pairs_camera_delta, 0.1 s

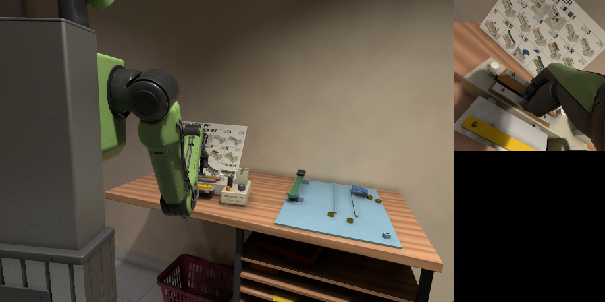R -121 99 1177, -1 97 24, 17 -24 96, 0, tips 15 39 124, 24 54 125, 6 54 125, -10 43 56. Base. Camera 1235, 4 -98 -20

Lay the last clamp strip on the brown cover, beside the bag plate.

position x=+0 y=-1 z=-2 grip=+3 thumb thumb_x=+0 thumb_y=-2 thumb_z=+0 index index_x=+0 index_y=+3 index_z=+0 middle middle_x=+0 middle_y=+3 middle_z=+0 ring ring_x=+0 ring_y=+0 ring_z=+0 | base forward=+0 left=+0 turn_left=+0.0
